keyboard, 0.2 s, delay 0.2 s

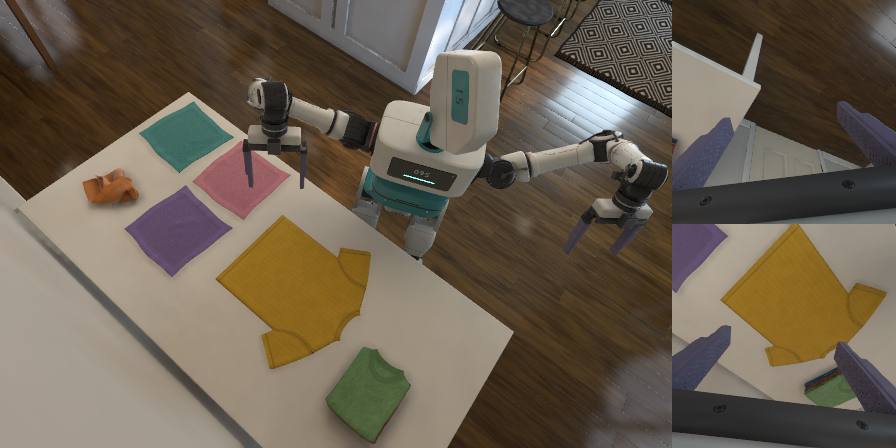R -82 949 634, 1 96 -29, 100 -1 2, 128. L 800 968 476, 1 95 -30, 100 0 2, 128. Base. Camera 2128, 8 88 47, 100 -9 0

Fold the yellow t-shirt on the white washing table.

B 0 0 -6.9
